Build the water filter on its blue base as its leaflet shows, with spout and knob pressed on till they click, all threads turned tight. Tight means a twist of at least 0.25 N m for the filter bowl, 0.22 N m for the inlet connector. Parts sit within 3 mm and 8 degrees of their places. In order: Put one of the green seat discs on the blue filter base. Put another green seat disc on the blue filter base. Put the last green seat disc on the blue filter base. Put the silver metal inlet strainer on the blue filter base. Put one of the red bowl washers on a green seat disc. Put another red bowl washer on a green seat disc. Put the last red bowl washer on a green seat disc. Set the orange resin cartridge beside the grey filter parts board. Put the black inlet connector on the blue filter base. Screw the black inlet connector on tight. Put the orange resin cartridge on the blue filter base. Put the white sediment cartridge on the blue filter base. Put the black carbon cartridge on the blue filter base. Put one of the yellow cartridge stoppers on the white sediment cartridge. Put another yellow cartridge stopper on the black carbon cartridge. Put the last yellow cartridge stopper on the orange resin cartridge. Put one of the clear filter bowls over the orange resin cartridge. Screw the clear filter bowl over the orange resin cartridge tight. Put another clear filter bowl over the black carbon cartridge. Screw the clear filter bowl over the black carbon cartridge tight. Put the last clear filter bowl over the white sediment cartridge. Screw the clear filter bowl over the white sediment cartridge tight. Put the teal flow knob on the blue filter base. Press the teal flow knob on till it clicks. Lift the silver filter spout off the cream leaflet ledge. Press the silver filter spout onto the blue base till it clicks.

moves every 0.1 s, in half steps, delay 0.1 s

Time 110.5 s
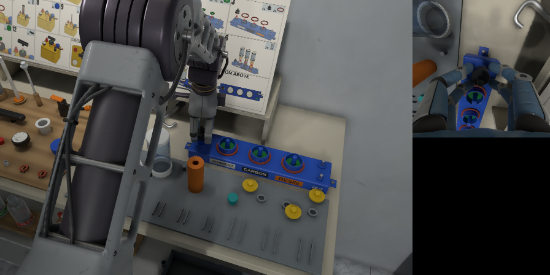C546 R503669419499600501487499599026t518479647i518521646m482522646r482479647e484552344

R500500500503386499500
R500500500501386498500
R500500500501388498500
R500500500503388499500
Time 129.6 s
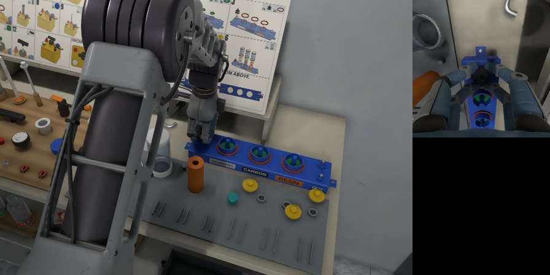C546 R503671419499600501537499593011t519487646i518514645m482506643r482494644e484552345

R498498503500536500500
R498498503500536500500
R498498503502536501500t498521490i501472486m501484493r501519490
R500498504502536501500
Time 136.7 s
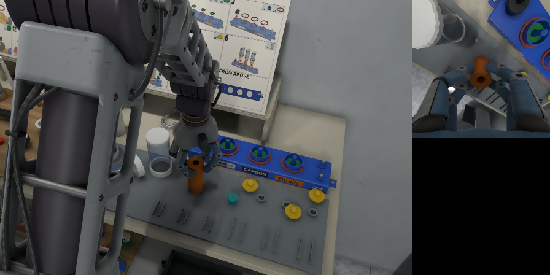C546 R499662386501600500593499538020t519481647i518517647m482519647r482482647e480531323

Rt500515494i500482492m500480492r500517492
Rt500513495i500482493
R502498501m500483494
R512490503m500484494r500515494
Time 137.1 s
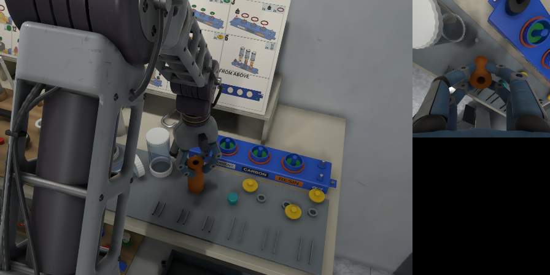C546 R499662386501600500593499538013t519485646i518514645m482516646r482484646e480531323

R529480506500502500500
R557472514500508500500m500485494
R582466522500514500500t499511496i500483493m500484494r500517494
R599464523500518500500t499513495i500481491m500481492r500519492
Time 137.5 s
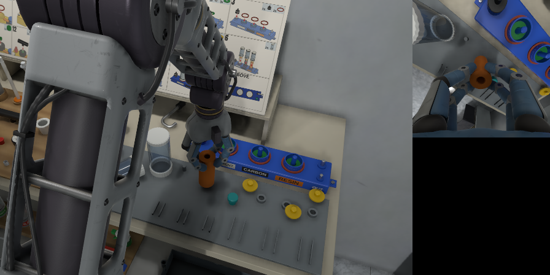C546 R511656388501600500595499532013t519485646i518514645m482515646r482484646e485532322

R605462524500522500500t499514494i500478490m500479491r500521491
R606464525500526500500t499515493i500477489m500478490r500522489
R604466526500528500500t499515494r500522490
R605466524500528500500i500478490
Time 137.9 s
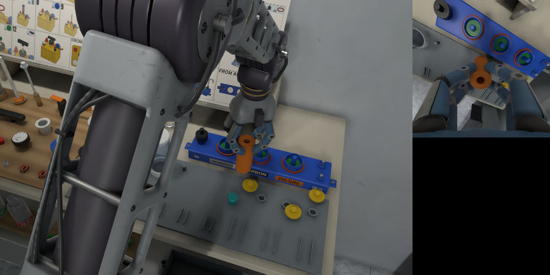C546 R534648393500600500599500514012t519485646i518513645m482515645r482484645e495536323

R605468524501526498500
R602476525501522498500
R594486522500516500500
R568506516500510500500
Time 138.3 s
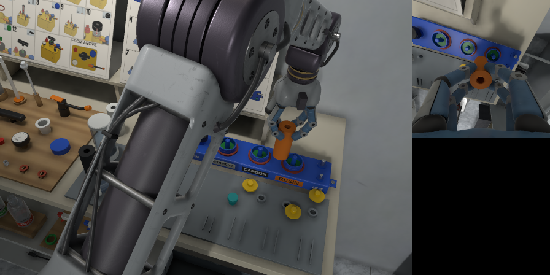C546 R556643398500600500600500497012t519485646i518513645m482515645r482484646e506544327

R539520510
R514516504
hold
R500498500
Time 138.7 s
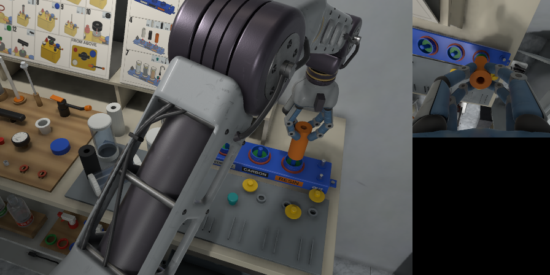C546 R562646399500600500600500495012t519485646i518513645m482515645r482484646e510548329

hold
hold
R498504499
R498506499499500497500
R500508500
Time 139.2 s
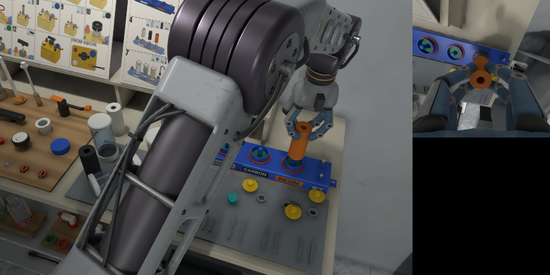C546 R562646399500600500600500495012t519485646i518513645m482515645r482484646e510548329

R499508502
R500510500
R500510500
R500510500
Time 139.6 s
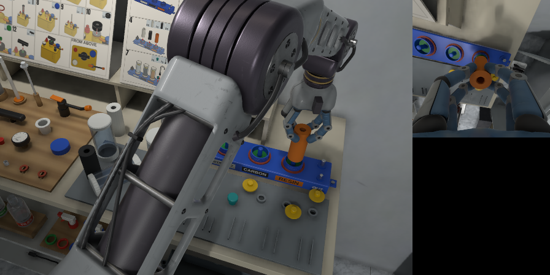C546 R562648399501600500600499495012t519485646i518513645m482515645r482484646e510549329

R500510500
R500512500
R500512500
R500510500
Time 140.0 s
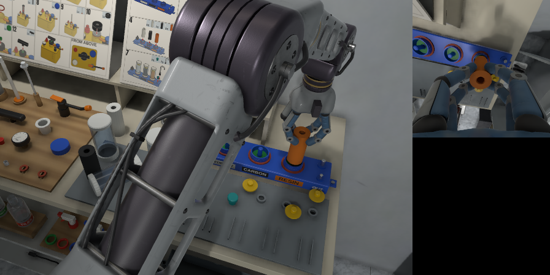C546 R562651399501600500600499495012t519485646i518513645m482515645r482484646e510549330

R500510500
R500512500
R500510500
R500510500
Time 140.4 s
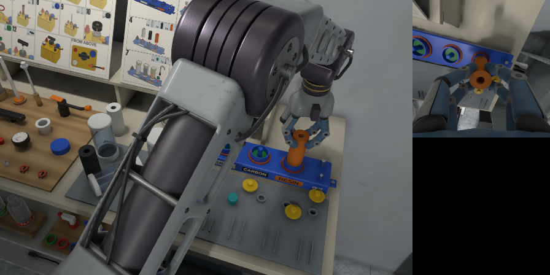C546 R562653399501600500600499495012t519485646i518513645m482515645r482484646e511550331

hold
R500502500
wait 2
R500500500t499509496i501486494m501487495r501513495
Rt500502499i500497499m500498499r500502499
Rt500499500i500501500m500501500r500499500
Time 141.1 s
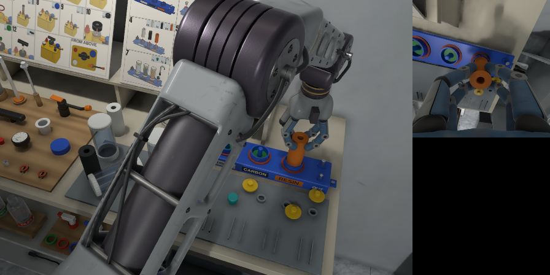C546 R562655399501600500600499495014t519484646i518515646m482516646r482483646e511551331

hold
Rt500499500
Ri500500499m500500499r500499500
Rt500496500i500504500m500503500r500496500
Rt499491500i500511500m500509500r500491500
Rt499487500i500514501m500513501r500488500
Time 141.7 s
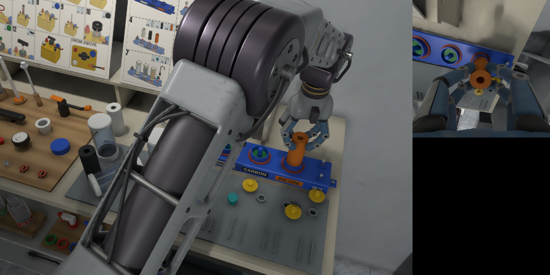C546 R562655399501600500600499495020t519481646i518518646m482518646r482480646e511551331

Rt499492501i500510501r500492501
Rt500498500i500504500m500504500r500498500
Rt500501500r500501500
Ri500499500m500499500
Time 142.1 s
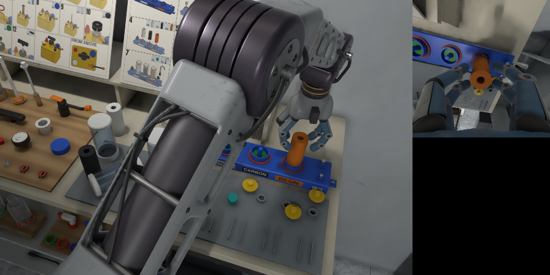C546 R562655399501600500600499495039t519472646i518528646m482528646r482472646e511551331

hold
hold
R500498500
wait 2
R500494500
R500478500
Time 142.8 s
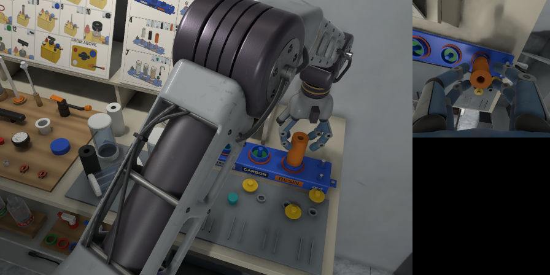C546 R562654399501600500600499495039t519472646i518528646m482528646r482472646e511551331

R491464504
R466456510
R437458518500496500500
R410470525500492500500
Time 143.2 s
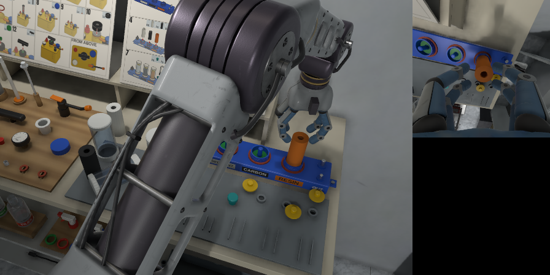C546 R557646401501600500600499496039t519472646i518528646m482528646r482472646e505546329

R394486531499490502500
R388494534499488502500
R387500532500486500500
R387502532502484501500
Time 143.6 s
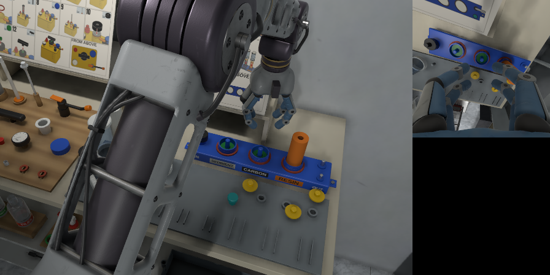C546 R537643407501600500600499503039t519472646i518528646m482528646r482472646e497543331

R389506533501484503500
R389508533499484502500
R389508533500482500500
R389510533502482501500
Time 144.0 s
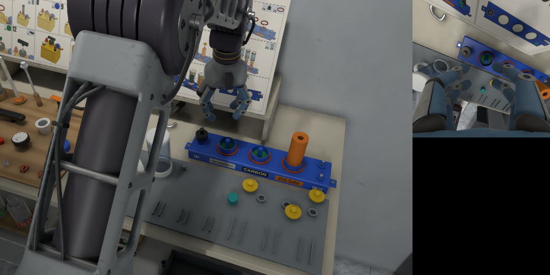C546 R512644415501600500599499515039t519472646i518528646m482528646r482472646e485541334

R389510533501482503500
R389512533499484502500
R389512533500484500500
R388512534502484501500
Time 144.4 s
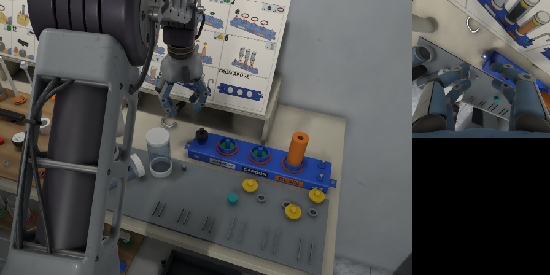C546 R485647424501600500596499529039t519472646i518528646m482528646r482472646e471544340

R389514533502486501500
R389514533500486500500
R390514531499488502500
R397518531501490503500
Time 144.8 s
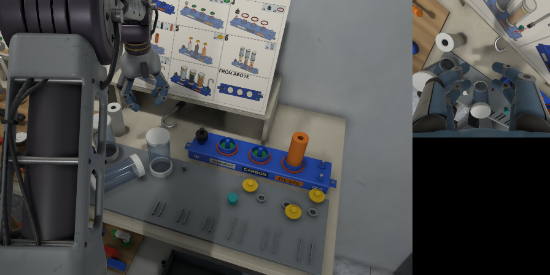C546 R460650431501600500592499540039t519472646i518528646m482528646r482472646e459550346

R413522524502492501500
R441524516
R468520511
R488512504
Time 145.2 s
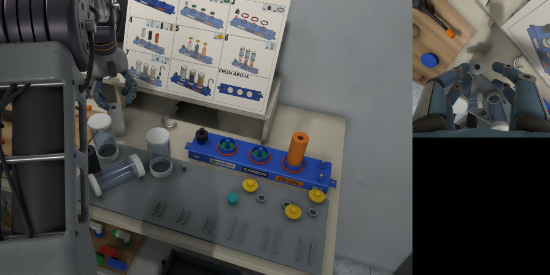C546 R444654436500600501590499544039t519472646i518528646m482528646r482472646e453556350

hold
hold
R500500500
R500506500
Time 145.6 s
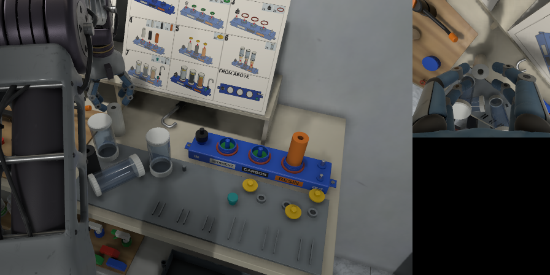C546 R443655437500600501590500544039t519472646i518528646m482528646r482472646e452556350

R499520497500498500500
R499532497
R499538497
R500532500
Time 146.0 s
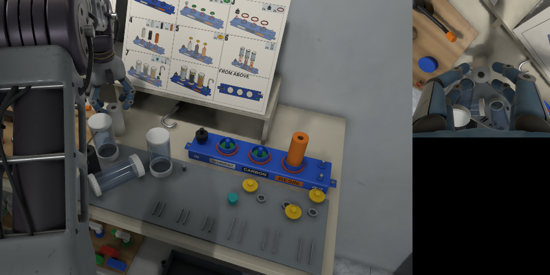C546 R443662436500600501589500545039t519472646i518528646m482528646r482472646e452558351

R500516500
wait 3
Rt500502500i500498500m500498500r500502500
Rt500504500i500495500m500496500r500504500
Rt500504500m500496500r500504500
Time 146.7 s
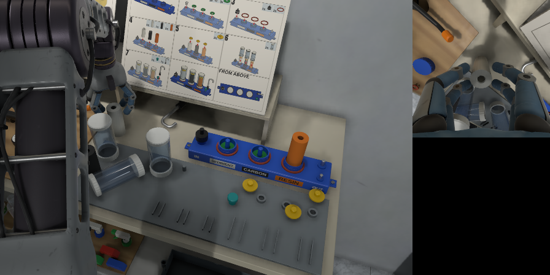C546 R443664436500600501589500545037t519473646i518527646m482527646r482473646e452559352

Rt500504500i500495500m500496500r500504500
Rt500504500i500495500m500496500r500504500
Rt500504500i500495500m500496500r500504500
Rt500504500i500495500m500496500r500504500
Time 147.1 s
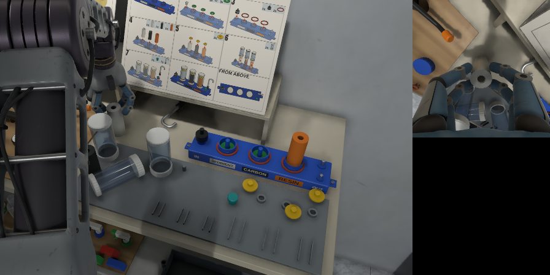C546 R443664436500600501589500545027t519478646i518522646m482523646r482477646e452559352

Rt500504500i500495500m500496500r500504500
Rt500504500i500495500m500496500r500504500
Rt500499500i500499500m500496500r500504500
Rt500501500i500499500m500499500r500500501
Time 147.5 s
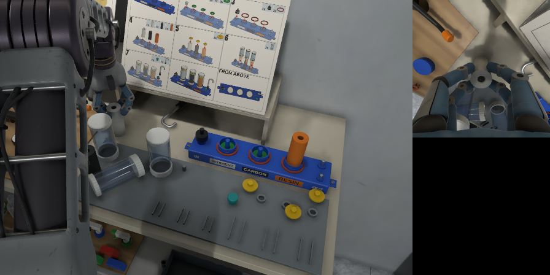C546 R443663436500600501589500545020t519481647i518517647m482519647r482482647e452559352

Rt500506497i500491496m500492497r500508497
Rt500513496i500483493m500484494r500516494
Rt500513495i500482492m500483493r500517492
R503494499i500484494r500516494
R510480499i500484494
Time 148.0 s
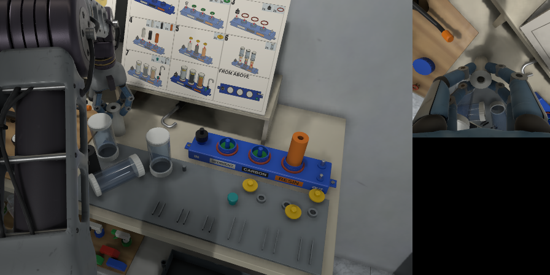C546 R443663436500600501589500545013t519485646i518514646m482517646r482483646e452559352

R527464493500504500500
R556456485500510500500
R581454479498516499500
R595456476498524499500
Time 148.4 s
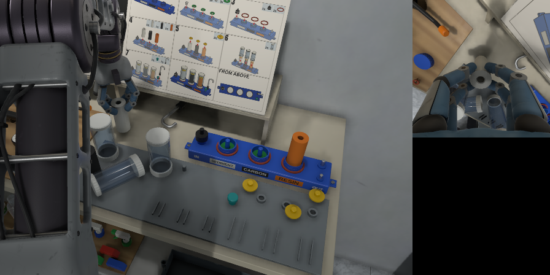C546 R452656434500600501592500540013t519485645i518514646m482517646r482483646e458552347

R598460473500530500500
R598462473500532500500
R598464473500534500500
R598466473498534499500
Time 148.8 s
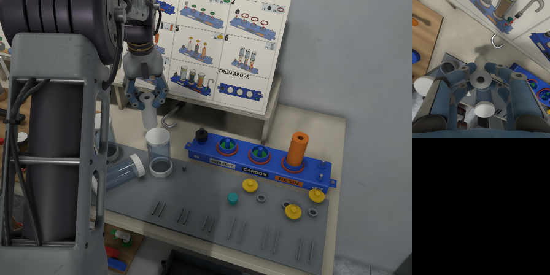C546 R473647427500600501598500518013t519485645i518514646m482517646r482483646e468545340

R598466473498536499500
R598470473498536499500
R601472473500534500500
R604480472500532500500
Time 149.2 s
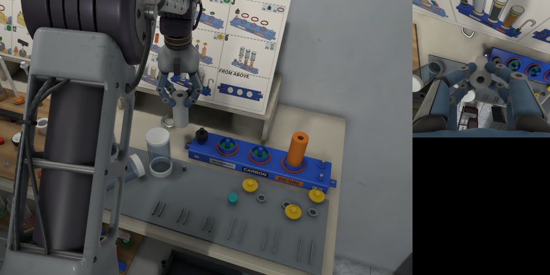C546 R495640421500600500600500491013t519485645i518514646m482517646r482483646e478541335

R604490472498530499500
R597510475498524499500
R578528480501516498500
R545536488501508498500
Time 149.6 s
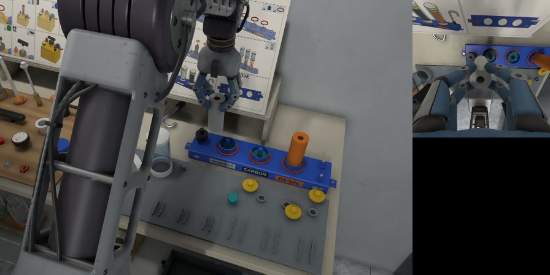C546 R516640415500600500596500471013t519485645i518514646m482517646r482483646e488541333

R515534495
R503520499
hold
hold
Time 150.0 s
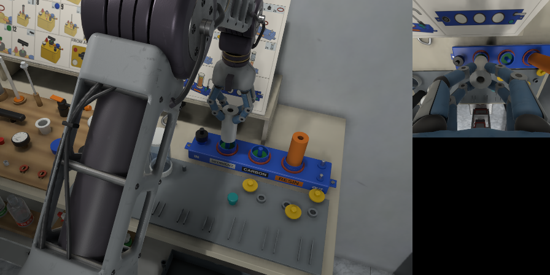C546 R520645414500600500595500469013t519485645i518514646m482517646r482483646e489543334

hold
R500502500
R498506499
R498508499
R498508499
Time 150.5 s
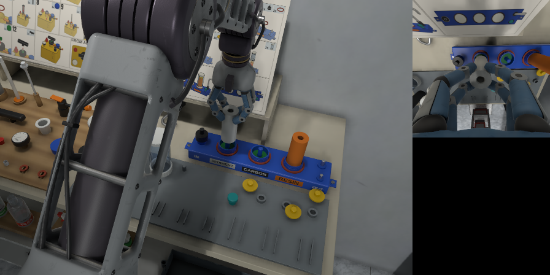C546 R520646413501600500595499470013t519485645i518514646m482517646r482483646e489543334

R500508500
R500510500499500502500
R500512500
R500512500
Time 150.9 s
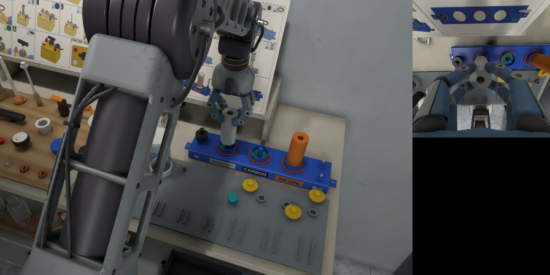C546 R520648413500600500595500470013t519485645i518514646m482517646r482483646e490544335

R500510500
R500512500
R500512500
R500512500
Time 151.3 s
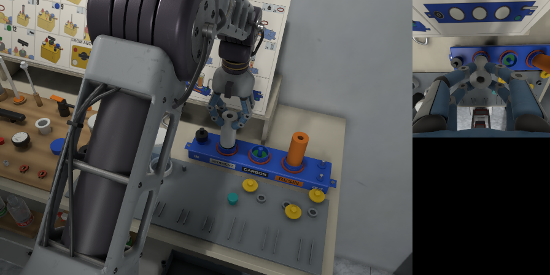C546 R520650413500600500595500470013t519485645i518514646m482517646r482483646e490544336

R500510500
R500510500
R500510500
R500510500
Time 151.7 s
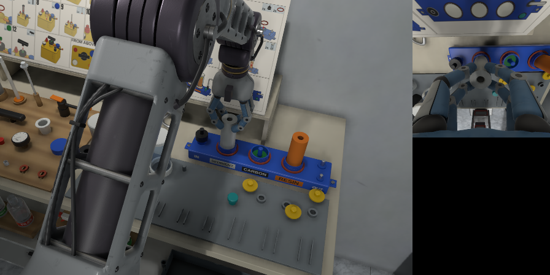C546 R520653413500600500595500470013t519485645i518514646m482517646r482483646e490545336

R500506500
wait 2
Rt499509497i500485494r500515494
Rt499503499i500493497m500492497r500508497
Rt499494501i500505500m500503500r500497500
Rt499488501i500513501m500510501r500490501
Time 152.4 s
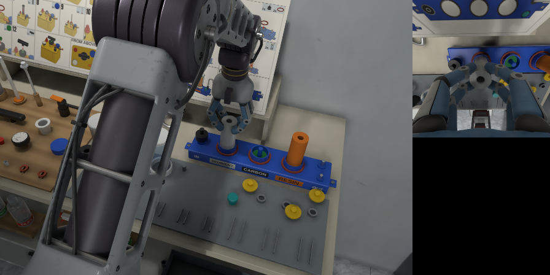C546 R520654413500600500595500470013t519484646i518514646m482517646r482483646e490546337

Rt499488501i500514501m500511501r500489501
Rt500491501m500510501
Rt500497500i500505500m500504500r500496500
Ri500501500r500499500
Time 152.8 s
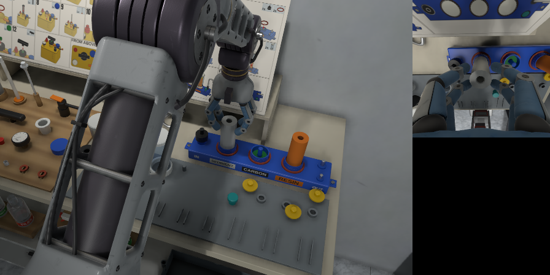C546 R520654413500600500595500470040t518471647i518527647m482528647r482472647e490546337

Rt500501500
Rt500501500
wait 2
R500494500
R500480500
R493464496
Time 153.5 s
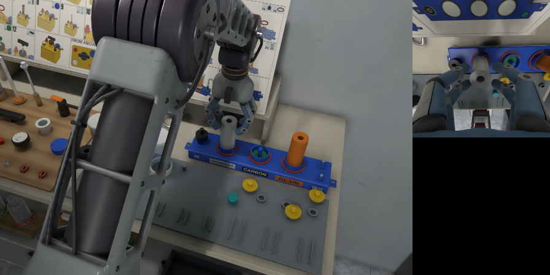C546 R520653413500600500595500470039t518472647i518528647m482528646r482472647e490546337

R469456486
R440456475500498500500
R414468464500494500500
R396484455500492500500
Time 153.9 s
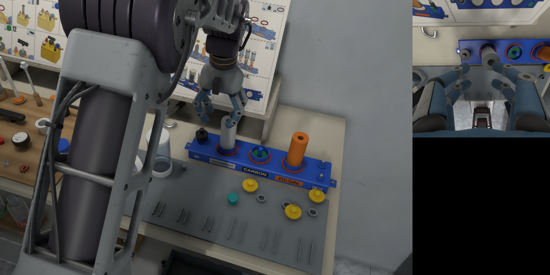C546 R511644410500600500596500471039t518472647i518528647m482528646r482472647e486539332

R388496453500490500500
R387500454500488500500
R386502461500488500500
R385504465500488500500
